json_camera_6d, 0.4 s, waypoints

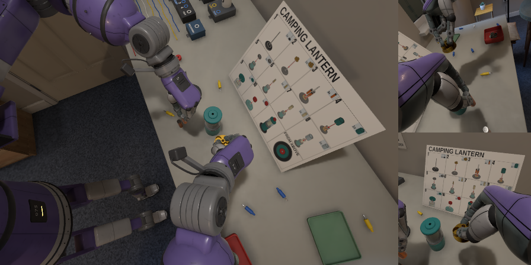R 60 22 487, -15 -17 97, 91 -42 7, 0, tips 15 37 124, 16 59 125, 7 45 63, -10 43 56. L -47 -50 568, -5 47 88, -78 -57 26, 2, tips 15 -35 124, 16 -59 125, 7 -45 62, -11 -43 56. Base. Camera 681, -8 -32 -94
{"right": {"position": [0.060, 0.022, 0.487], "rotation": [-0.396, -0.891, -0.222, 0.905, -0.420, 0.069], "gripper": 0.000, "thumb": [0.015, 0.037, 0.124], "index": [0.016, 0.059, 0.125], "middle": [0.007, 0.045, 0.063], "ring": [-0.010, 0.043, 0.056]}, "left": {"position": [-0.047, -0.050, 0.568], "rotation": [-0.626, 0.673, -0.394, -0.778, -0.574, 0.256], "gripper": 0.002, "thumb": [0.015, -0.035, 0.124], "index": [0.016, -0.059, 0.125], "middle": [0.007, -0.045, 0.062], "ring": [-0.011, -0.043, 0.056]}, "base": [0.000, 0.000, 0.000]}

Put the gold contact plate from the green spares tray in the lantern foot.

{"right": {"position": [0.050, 0.013, 0.485], "rotation": [-0.425, -0.876, -0.228, 0.889, -0.452, 0.080], "gripper": 0.000, "thumb": [0.016, 0.042, 0.123], "index": [0.016, 0.055, 0.124], "middle": [0.007, 0.044, 0.065], "ring": [-0.010, 0.042, 0.057]}, "left": {"position": [-0.047, -0.050, 0.568], "rotation": [-0.626, 0.673, -0.394, -0.778, -0.574, 0.256], "gripper": 0.000, "thumb": [0.016, -0.049, 0.120], "index": [0.017, -0.046, 0.122], "middle": [0.007, -0.045, 0.062], "ring": [-0.011, -0.043, 0.056]}, "base": [0.000, 0.000, 0.000]}
